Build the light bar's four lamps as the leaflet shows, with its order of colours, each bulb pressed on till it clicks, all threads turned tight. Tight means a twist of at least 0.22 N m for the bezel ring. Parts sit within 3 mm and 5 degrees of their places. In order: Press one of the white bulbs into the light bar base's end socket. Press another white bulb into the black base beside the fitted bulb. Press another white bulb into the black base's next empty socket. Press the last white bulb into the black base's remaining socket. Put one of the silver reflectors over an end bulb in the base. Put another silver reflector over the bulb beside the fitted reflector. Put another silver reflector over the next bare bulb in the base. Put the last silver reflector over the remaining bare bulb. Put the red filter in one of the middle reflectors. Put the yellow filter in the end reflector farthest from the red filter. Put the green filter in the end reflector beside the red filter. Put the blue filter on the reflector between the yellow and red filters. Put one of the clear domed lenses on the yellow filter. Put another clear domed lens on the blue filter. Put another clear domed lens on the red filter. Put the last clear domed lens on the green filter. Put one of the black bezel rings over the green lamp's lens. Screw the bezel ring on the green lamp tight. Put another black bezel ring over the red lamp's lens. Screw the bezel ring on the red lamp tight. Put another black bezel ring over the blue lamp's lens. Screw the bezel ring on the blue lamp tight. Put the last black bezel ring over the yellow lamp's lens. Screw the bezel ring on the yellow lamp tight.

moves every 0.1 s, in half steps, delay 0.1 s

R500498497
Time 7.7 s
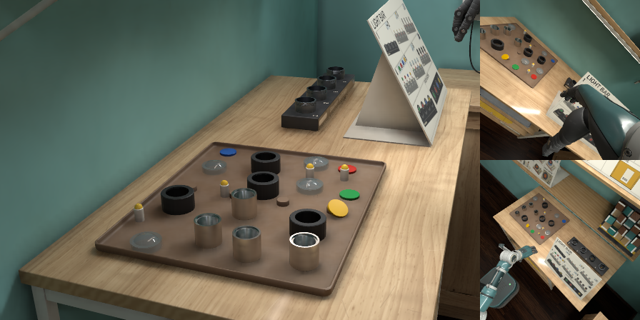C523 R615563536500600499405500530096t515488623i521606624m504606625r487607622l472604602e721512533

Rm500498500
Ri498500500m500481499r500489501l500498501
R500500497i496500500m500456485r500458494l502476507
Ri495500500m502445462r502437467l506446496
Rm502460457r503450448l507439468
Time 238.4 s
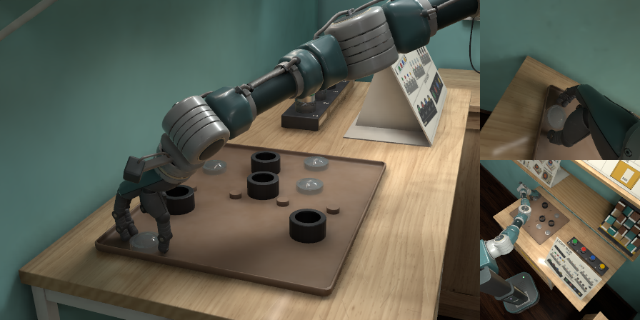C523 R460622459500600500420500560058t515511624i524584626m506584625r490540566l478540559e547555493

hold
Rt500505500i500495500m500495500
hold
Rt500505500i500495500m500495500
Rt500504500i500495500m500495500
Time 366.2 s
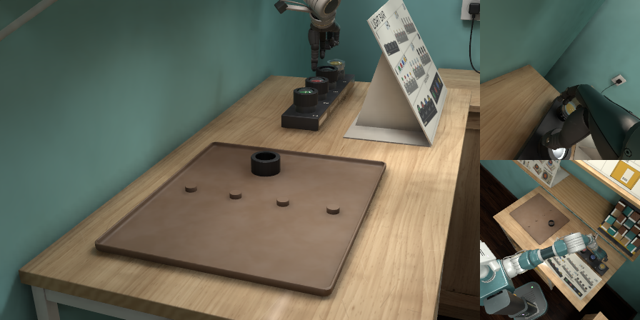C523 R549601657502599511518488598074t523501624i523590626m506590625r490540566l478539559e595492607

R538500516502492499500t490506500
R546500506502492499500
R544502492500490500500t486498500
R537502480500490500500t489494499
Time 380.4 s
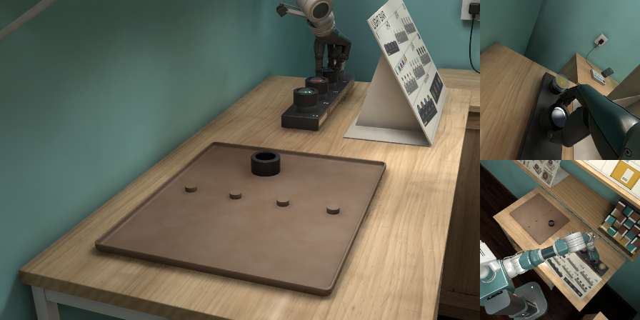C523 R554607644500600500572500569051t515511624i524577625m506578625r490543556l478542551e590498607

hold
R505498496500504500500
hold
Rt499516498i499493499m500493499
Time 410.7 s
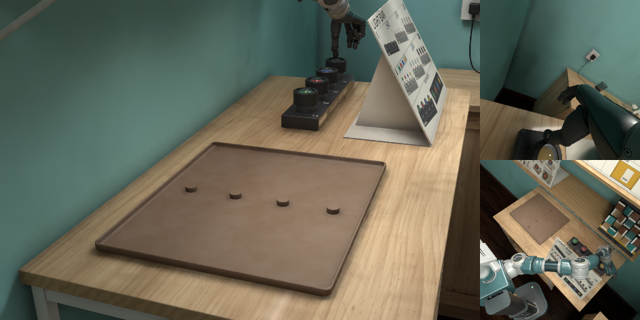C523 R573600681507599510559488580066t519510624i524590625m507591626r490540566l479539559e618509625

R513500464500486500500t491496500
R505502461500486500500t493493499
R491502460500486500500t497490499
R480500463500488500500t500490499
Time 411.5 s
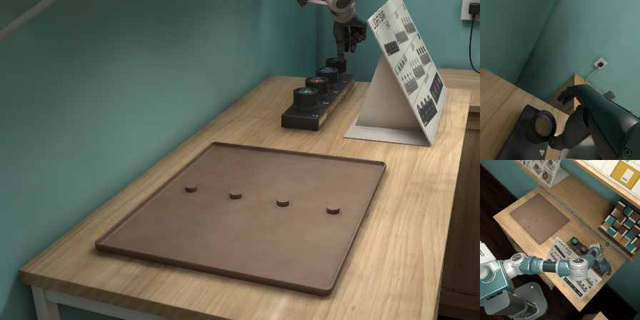C523 R567601670505599511543488590076t510500623i524590625m507591626r490540566l479539559e619505624

R463500514502488499500t506499501
R467500523502488499500t506501501
R477500532502488499500t505503501
R488500538501488502500t504505501
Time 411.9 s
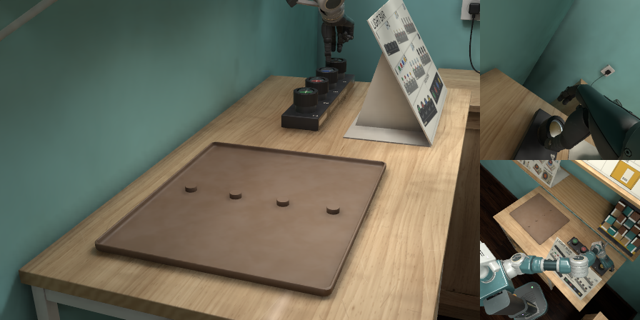C523 R559601675505599511534488593078t517497624i524590625m507591626r490540566l479539559e615508624

R502498539501488502500t502506501
R513498536502488499500t500507501
R525498526502486499500t498507500
R532500519502486499500t495507500
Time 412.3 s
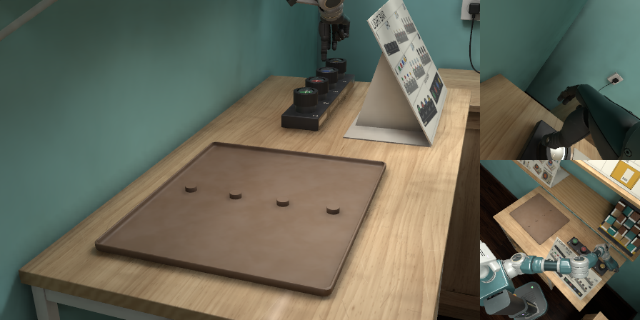C523 R560601682503599511526488596074t523502625i524590625m507591626r490540566l479539559e617508625

R539500509502488499500t491505500
R540500498500488500500t489501500
R536500482500486500500t489497500
R528500470500486500500t492494499e530492504
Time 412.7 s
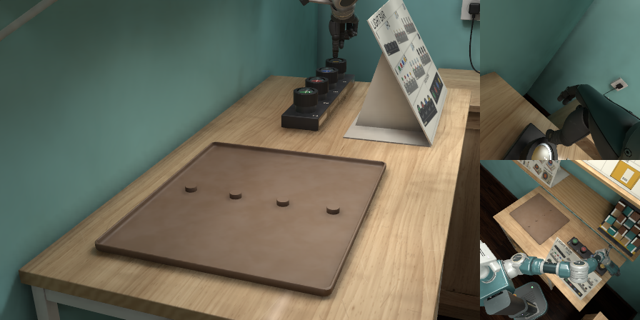C523 R568601684502599512518488598064t516511625i524590625m507591626r490540566l479539559e624505626

R516502462500486500500t493492499e522490501
R505502456500486500500t497490499e511492500
R492500458500486500500t500490500
R482500460500488500500t504491500
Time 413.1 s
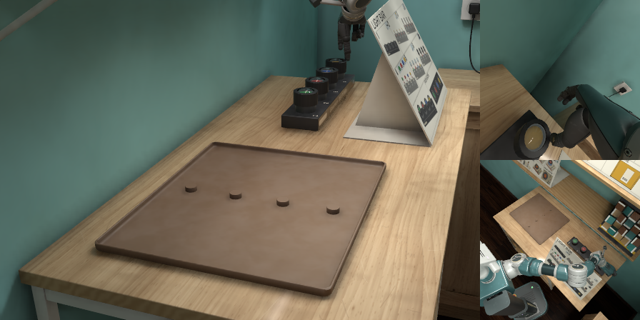C523 R569601676501599512508488599070t508506624i524590625m507591626r490540566l479539559e628502625

R472500466500488500500t506492500
R465502474500488500500t507494500
R461502486500488500500t508497500
R459500496500488500500t507500500
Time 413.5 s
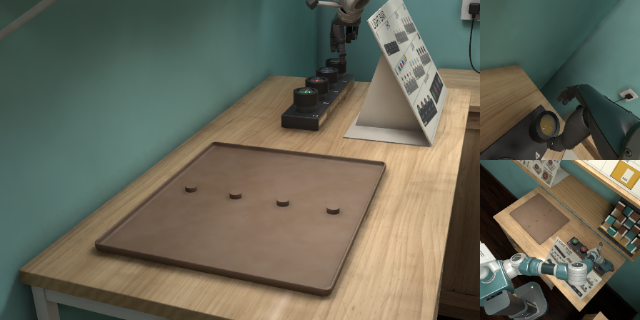C523 R563601671500599512499488599078t512498624i524590625m507591626r490540566l479539559e626502625

R470488500501488502500t506502501
R487476499501488502500t505503501
R512482488491488500500t501504501
R527502471479488496500t498504500
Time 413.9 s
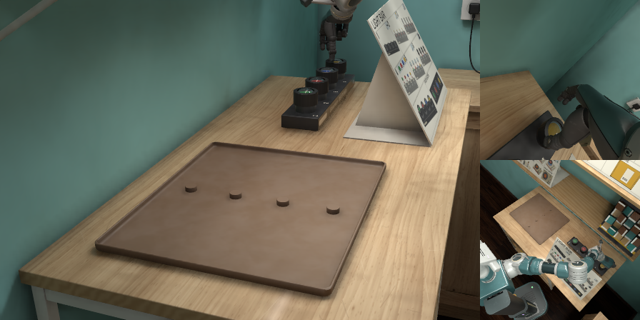C523 R559599671499600509490491599075t518501624i524590625m507591626r490540566l479539559e627500625

R524510474480492498500
R509506485
hold
hold
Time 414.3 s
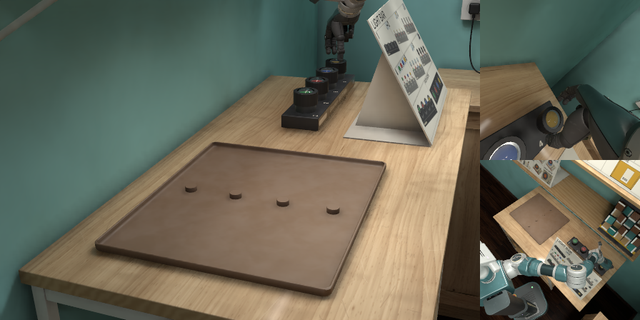C523 R562600668500600500486500599072t515503624i524590625m507591626r490540566l479539559e630500625

R503506497
R505514496
R502522495
R501526497
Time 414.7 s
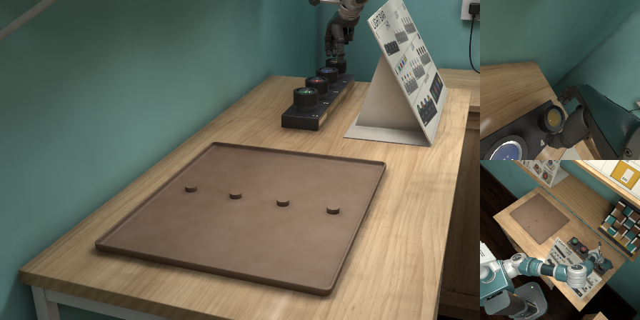C523 R562603667500600500486500599072t515503624i524590625m507591626r490540566l479539559e630501625

R499522498
R501516497
R500508496
hold
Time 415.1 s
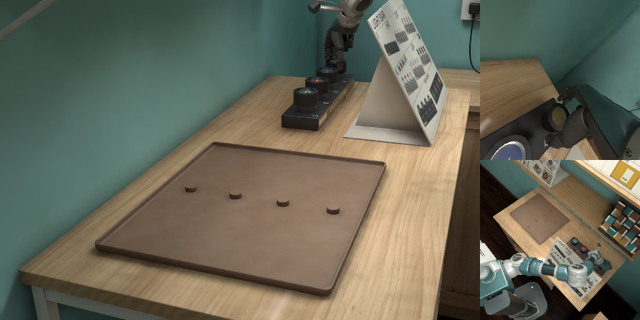C523 R562607667500600500486500599072t515503624i524590625m507591626r490540566l479539559e628504626

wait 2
Rt500506500i500493500m500495500
hold
Ri500494500m500495499
Rt499505500i500494500m500495500
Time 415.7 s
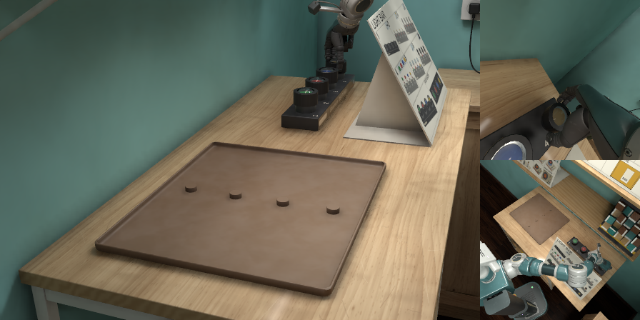C523 R562607667500600500486500599062t516508624i524584625m507587626r490540566l479539559e628504626

Rt499505500i500494500m500495500
Rt500505500i500495500m500495500
Rt500499500i500499500m500495500
Ri499500500m500498500
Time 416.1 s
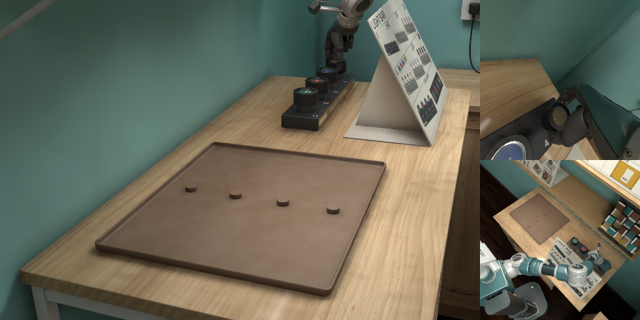C523 R562607667500600500486500599055t515510624i524580625m507580625r490540566l479539559e628504626

Rt500505500i499498500
Rt500511499i499496500m500497499r500500498l500501498
Rt501511499i500495500m500495499r500500497l501500497
Rt501511499i500494500m500494499r500500497l501501497
R501498497500506500500i500493500r500500497l501501497
R503498497500518500500r500500497
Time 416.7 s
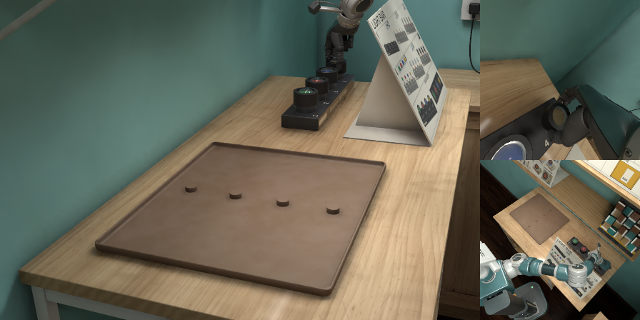C523 R562607667500600500487500599052t515512624i524579625m507580625r490540563l479540556e628504626

R503500497500528500500t500510499i499494499m499494499r500500497l500500498
R504500498500532500500r500500497l500500498
R503498497499532498500
R504498498499532498500r500501498l500501498
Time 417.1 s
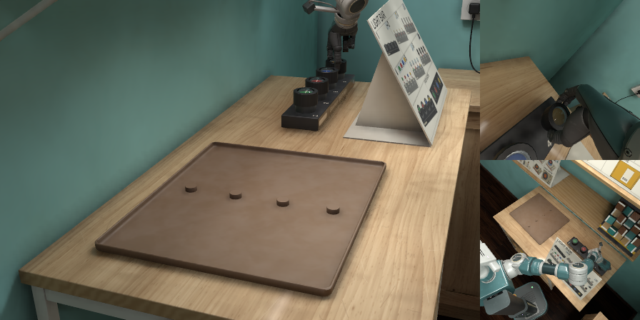C523 R562607668499600500506500600052t515512624i524578625m506580625r490540559l479540553e624505626

R504500498500546500500
R506498498502570499500
R505498496502588499500t499512499m500496499r499501499l500501499
R505498496499594498500
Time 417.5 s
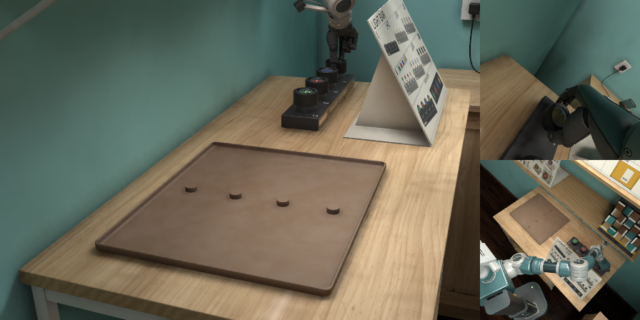C523 R563607668500600500545500589052t516511624i524578625m506579625r491541558l479541552e616510624

R504498494499574498500
R504498494500538500500r500501499
hold
hold
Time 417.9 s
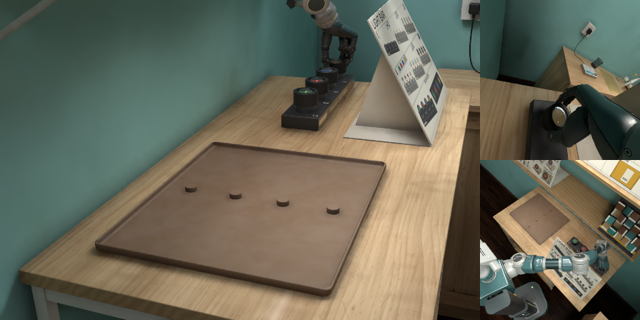C523 R563607668499600500578500563052t515511624i524578625m506579625r490542557l478542551e610514623

hold
R505498496499542498500t499517498i499493499m500493499r500501500
R505500496499580498500t499520497i499491499m500492498
R502498495501564497500t499522497
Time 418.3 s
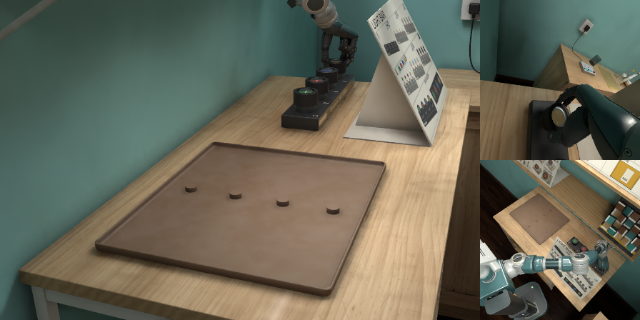C523 R563607667500600500589500546052t516511624i524577625m506578625r490542556l478542551e605519622

R502498495502526499500
Ri498491499
hold
R505498496500502500500
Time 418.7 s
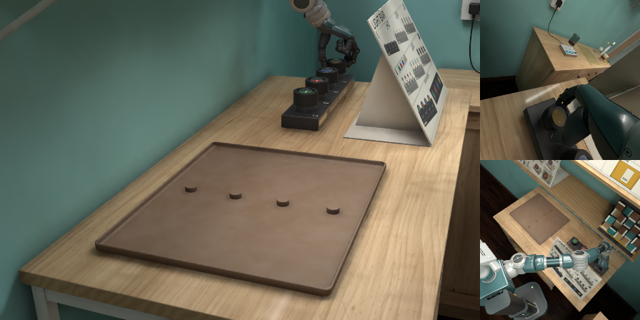C523 R563607667500600500596500527051t514512624i525578625m507579625r490543556l478542551e603521621

R505500496500526500500
R507500495500552500500
R504500494499564498500
R504500494499546498500t502521498
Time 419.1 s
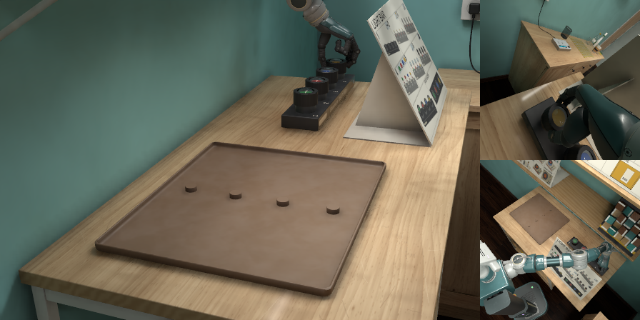C523 R563607668500600500600500503051t514511624i524577625m506578625r490543556l478542551e597529618

R503498492500520500500
hold
Rt504520497
Rt504517498i498492499m500492499
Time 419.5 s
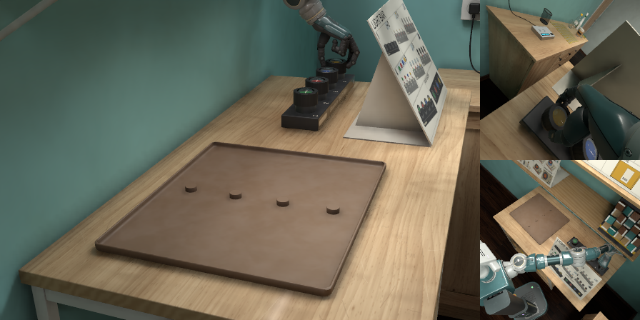C523 R563607668500600499599500488051t513512624i524578625m506579625r490543556l478542551e595532616

Rt501507500i499497500m500497500
Rt499500500i500501500m500501500
Rt499499500
Rt500499500i500502500m500502500
Rt500498500i500502500m500502500
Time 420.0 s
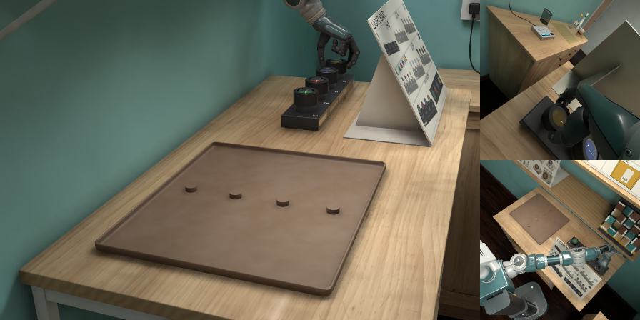C523 R563607668500600499599500488055t513510624i524580625m506581625r490543556l478542551e595533616

Rt500496500i500505500m500505500
Rt501492500i500510500m500509500r500498504l500500503
Rt501494500m500507500r500499504l501498505
Rt501497500i499505500r500497505l500499503
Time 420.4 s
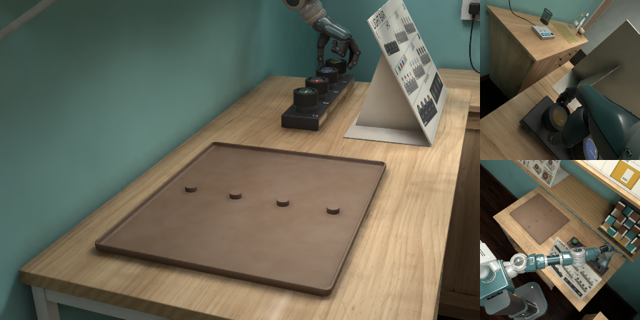C523 R562607668500600499599500488068t514505625i525588626m507588625r490542559l478542553e595533616

Rr500499506l500498504
R506496493502488499500t501500500l500499504
R506494493502472499500l501499503
R506494493500442500500
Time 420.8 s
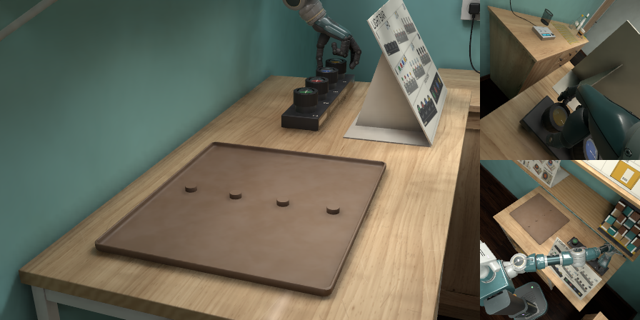C523 R563607668500600500600500494072t515503625i524590626m507590625r490540565l478539558e597529618

R507494495499416503500r500500501l500500501e547438528
R503496497499398503500l500500501e554436524
R500496496501392502500
R498498494500392500500
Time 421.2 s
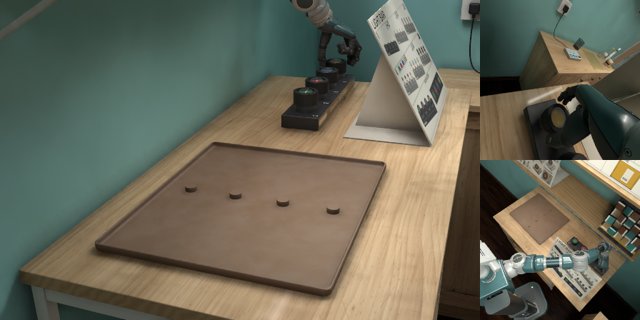C523 R563607668500600500585500553072t515503625i524590626m506590625r490540566l479539560e609514623

R498498494500392500500e560456513
R498500496500392500500
R498500496500394500500
R500498496500424500500
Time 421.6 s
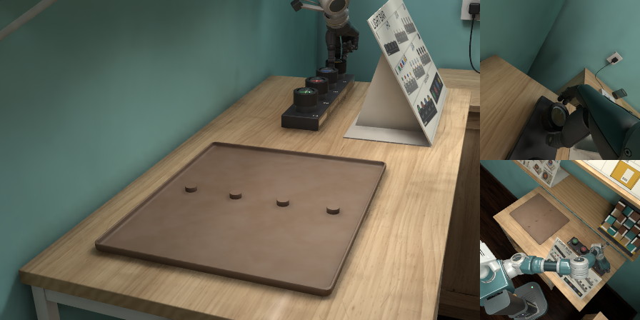C523 R563607667501600500523500597072t515503625i524590626m506590625r490540566l479539560e622505625

R500498496501464502500
R499500498
hold
hold
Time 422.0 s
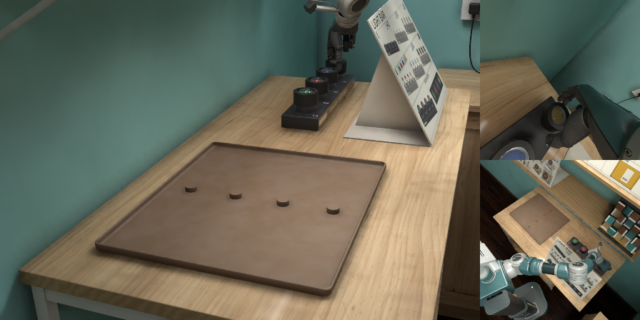C523 R562607667500600500497500600072t515503625i524590626m506590625r490540566l479539560e625503625

hold
hold
R504498498
hold
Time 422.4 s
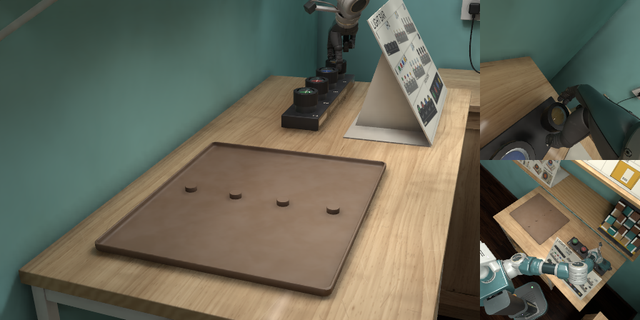C523 R563606667500600500498500600072t515503625i524590626m506590625r490540566l479539560e625503625

hold
hold
Rt500503500i500497500m500496500
Rt500504500i500496500m500495500
Rt500504500i500496500m500495500
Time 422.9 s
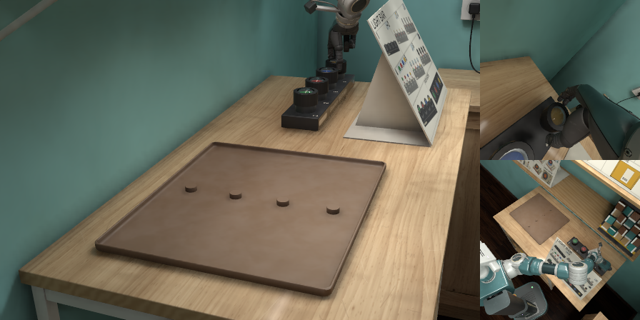C523 R563606668500600500498500600067t515505625i523588626m506587625r490540566l479539560e626503625

Rt500504500i500496500m500495500
Rt500504500i500496500m500495500
Rt500504500i500496500m500495500
Rt500504500i500496500m500495500
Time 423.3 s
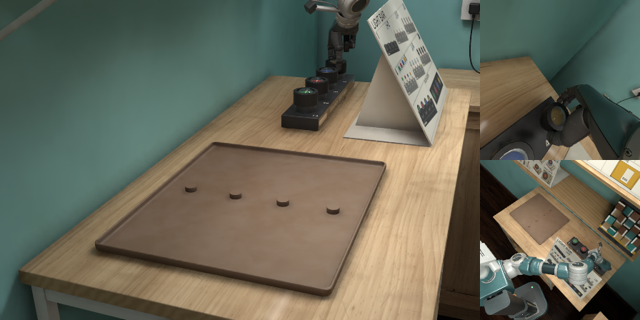C523 R563606668500600500498500600057t515509625i523583626m506581625r490540566l479539560e625503625

Rt500499500i500495500m500495500
Rt500499500i500495500m499500500
Ri500495500m500501500
Rt500505500i500499500m500498500
Rt500509499i500497499m500495499r500500497l500500498
R500498496500514500500t500511499i500496499m500494499l501500497
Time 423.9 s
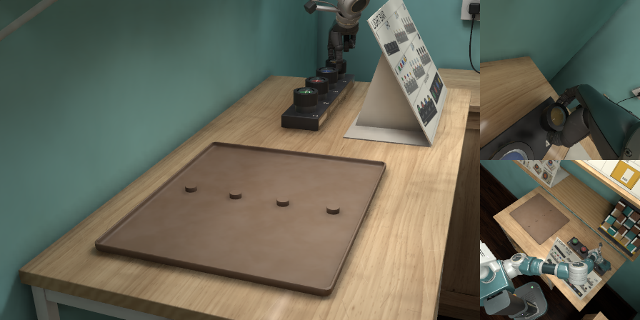C523 R563607668500600500498500600055t515510625i524579626m506579625r490540566l479539560e626503625

R502498499500554500500i499495499r500500497
R502500499500594500500t501510500i499493500m500493499r500500497l501501497
R504500498500612500500t503511500i499494500r500500497
R503498497499602498500r500500497l500500498
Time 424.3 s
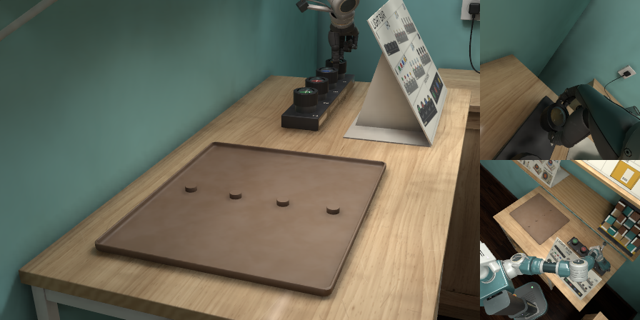C523 R563607668500600500542500591052t512510624i524578625m506578625r490540562l479540556e615509624

R502498495499560498500t506512499m500495499r500500497l500500498
R501498497500522500500
R503498497t510511499r500501497l500501498
hold
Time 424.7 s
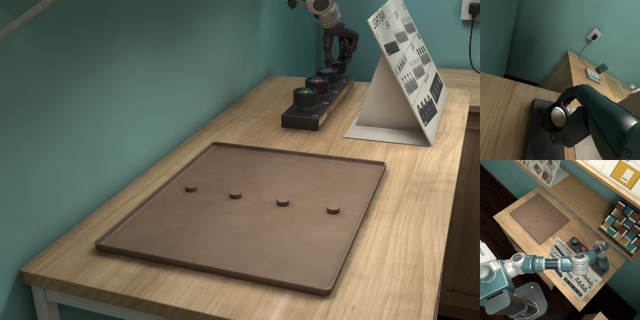C523 R563607668500600500571501570052t510511624i524577626m507578625r490540559l479540553e611512623

R501498497502516499500t510515499i498494499m499493498l500501498
R502498499502556499500t510520498i498491499m499491498r499501499
R501498497500580500500t510521498l500501499
R499498498500558500500t512521497r499502499
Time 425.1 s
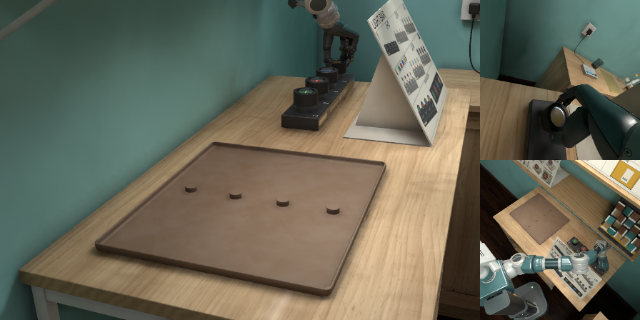C523 R563607667500600500585500552051t510511624i524577626m506576625r490541557l478541551e606517622

Rt515521498i498491498
hold
R503498501500504500500
Rt517519498i498489499
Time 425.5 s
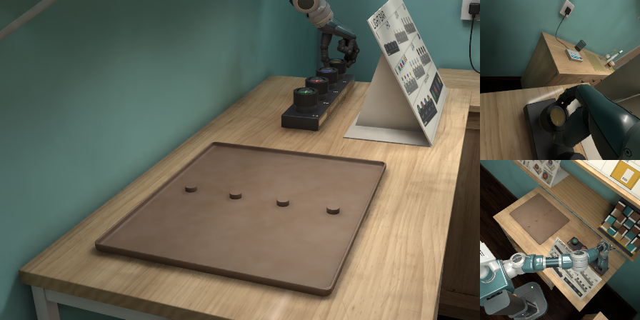C523 R563607667500600500593500538050t508513624i524578625m506576625r490543556l478542551e604519621

hold
R502498504502512499500t518523497i497488498m499490497
R503498503502540499500t519524496i497487497
R503498503502558499500
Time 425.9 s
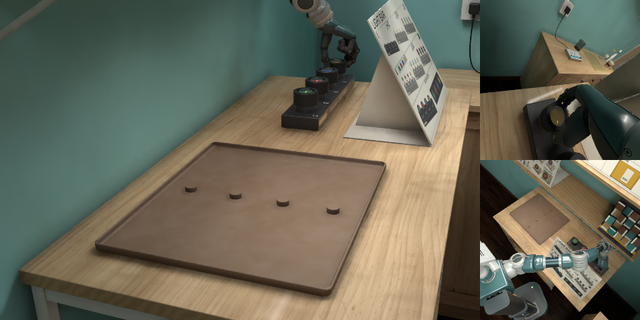C523 R563607667501600500594500533049t508513624i524578625m506576625r490543556l478542551e602521620

R502498504503544501500i498488498
Rt520524496
Ri498487498
R505498502500504500500t517524496
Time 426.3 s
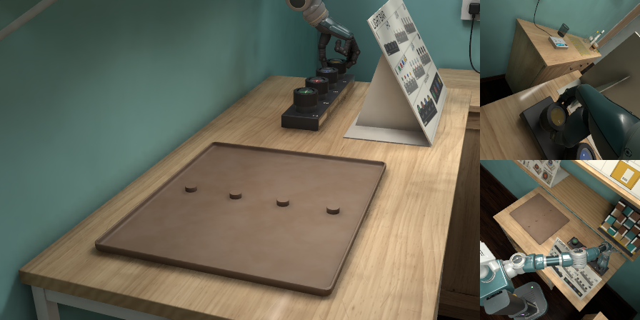C523 R563607667500600500599500511050t510513624i523578625m505576625r490543556l478542551e599525619

hold
hold
Rt512516499i498491499m500493499
Rt503504500i500498500m500498500
Rt500499500i500501500m500501500
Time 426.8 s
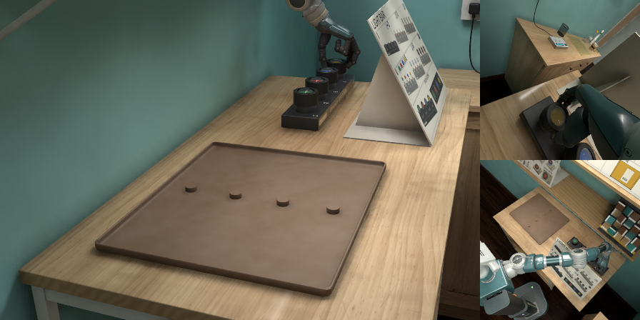C523 R563607667500600499599500511051t510512624i524578625m505577625r490543556l478542551e599525619

Rt501499500i500502500m500501500
Rt502499500i500503500m500502500
Rt502499500i500503500m500502500
Rt503495500i500506500m500508500r500499502l500499501
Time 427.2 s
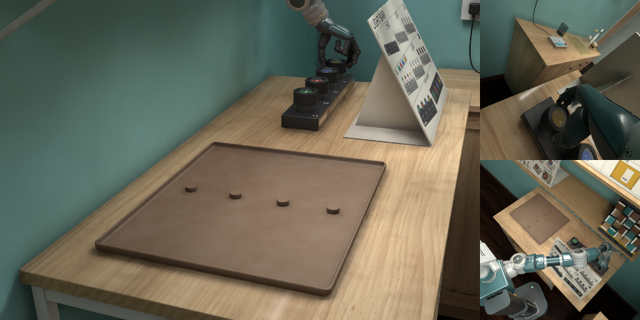C523 R563607668500600500600500509057t509508624i524581625m505579625r490543556l478542551e599525619

Rt505490500i500511500m501513500r501497503l500500503
Rt506488500i500512500m501513500r500498506l500499503
Rt503494500i500508500r500499504l501498506
Rt501499500r500500503
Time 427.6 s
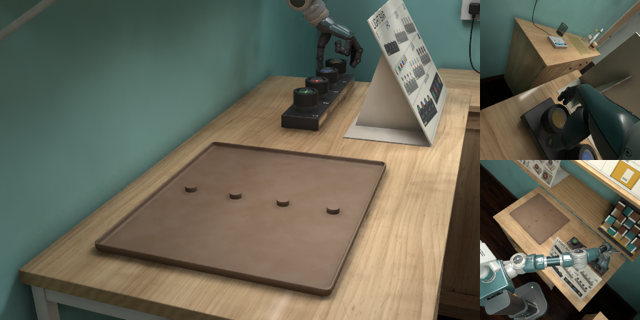C523 R563607668500600500600500509081t515497624i524594625m506593625r490540561l478540555e599525619

Rr500500502l500500503
R502492495r500500502l500500502
R502476495r500500502
R502464495500496500500r500500502
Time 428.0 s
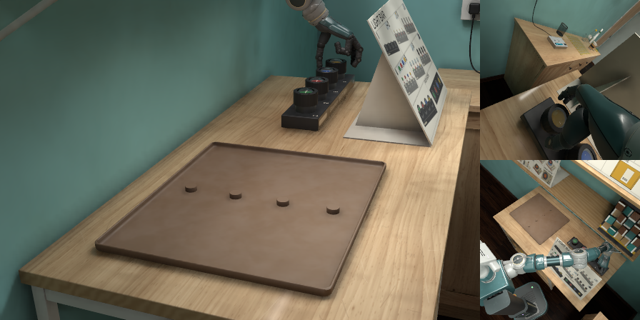C523 R563605668500600500600500509081t515499624i524594625m506594625r490540564l478540559e600524619

R504470494500484500500r500500502
R505480496500472500500
R503486497501466502500
R500486496501464502500
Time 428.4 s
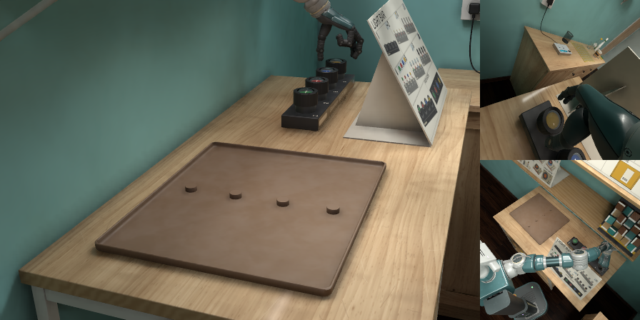C523 R563600668500600500597500526081t515499624i524594625m506594625r490540566l478540559e604517621

R500486496500462500500
R500486496500462500500
R500488496500462500500
R502488495500462500500
